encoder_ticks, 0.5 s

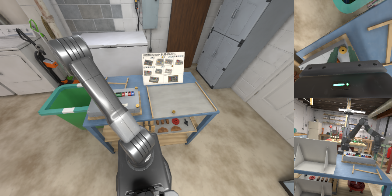R joints -37 51 64 0 66 154, 588 314 96, 0 0 -100, 89 -45 0, 33. Torso joints 457. Camera -90 -12 667, 66 -12 -74, -18 -98 0
1629,2629,2771,2049,2794,3795,33,457

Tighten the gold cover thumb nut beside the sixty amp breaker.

1628,2629,2772,2044,2793,3080,33,457
